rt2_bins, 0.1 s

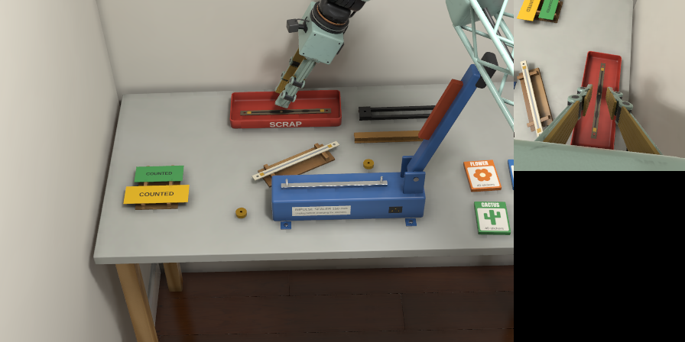R 578 -879 74, 44 0 -90, 0 -100 0, 37. Base. Camera 553 740 1486, 5 -69 -72, -100 -1 -5

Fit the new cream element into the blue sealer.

0 126 142 133 127 129 136 196 128 128 128
